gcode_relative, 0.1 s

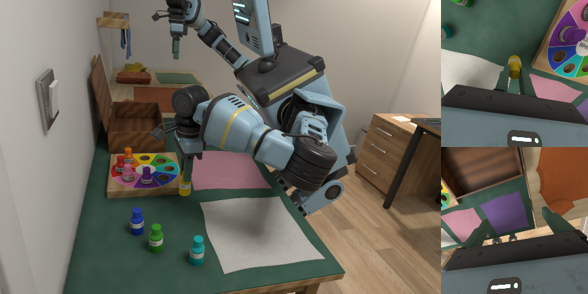R 468 -249 321, 0 0 -100, 0 -100 0, 110. L 464 370 113, 0 0 -100, 17 -99 0, 21. Base. Camera 547 1063 551, -21 -87 -44, -98 19 11

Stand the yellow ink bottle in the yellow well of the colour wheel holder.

T2 G91 G1 X2.7 Y-6.6 Z14.5 A0.0 B0.0 C-0.3 S15.1
